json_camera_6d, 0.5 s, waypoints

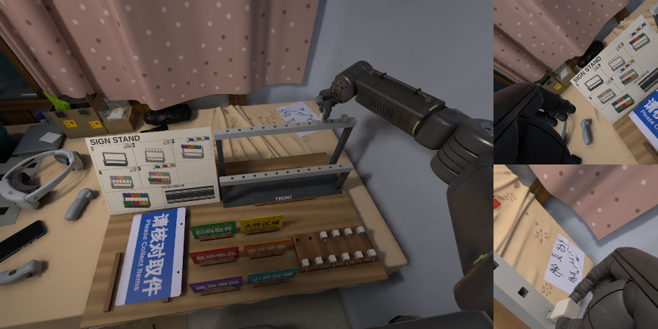R 253 -165 743, 11 63 77, -13 -76 64, 7, tips 13 26 104, 13 53 105, 6 38 53, -8 35 47, -18 35 43. L -411 92 235, 0 64 77, 14 76 -64, 81, tips 13 10 103, 18 -89 104, 3 -90 105, -11 -90 102, -24 -88 86. Base. Head -8 50. Camera 821, 0 -64 -77
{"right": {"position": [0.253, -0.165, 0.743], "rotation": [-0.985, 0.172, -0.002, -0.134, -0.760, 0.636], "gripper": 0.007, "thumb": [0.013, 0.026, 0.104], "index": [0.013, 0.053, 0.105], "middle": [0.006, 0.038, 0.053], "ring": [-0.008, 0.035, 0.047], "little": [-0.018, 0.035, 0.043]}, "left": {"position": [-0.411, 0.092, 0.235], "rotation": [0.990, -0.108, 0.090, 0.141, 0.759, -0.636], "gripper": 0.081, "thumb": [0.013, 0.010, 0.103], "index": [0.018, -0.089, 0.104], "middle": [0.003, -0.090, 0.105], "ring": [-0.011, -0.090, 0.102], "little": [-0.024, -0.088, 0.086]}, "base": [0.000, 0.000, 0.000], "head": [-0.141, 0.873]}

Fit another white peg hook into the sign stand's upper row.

{"right": {"position": [0.253, -0.157, 0.754], "rotation": [-0.984, 0.180, -0.007, -0.144, -0.761, 0.633], "gripper": 0.006, "thumb": [0.013, 0.025, 0.104], "index": [0.013, 0.054, 0.105], "middle": [0.006, 0.038, 0.053], "ring": [-0.008, 0.034, 0.048], "little": [-0.018, 0.035, 0.043]}, "left": {"position": [-0.411, 0.092, 0.235], "rotation": [0.990, -0.108, 0.089, 0.140, 0.758, -0.636], "gripper": 0.081, "thumb": [0.013, 0.010, 0.103], "index": [0.018, -0.089, 0.104], "middle": [0.003, -0.090, 0.105], "ring": [-0.011, -0.090, 0.102], "little": [-0.024, -0.088, 0.086]}, "base": [0.000, 0.000, 0.000], "head": [-0.140, 0.873]}
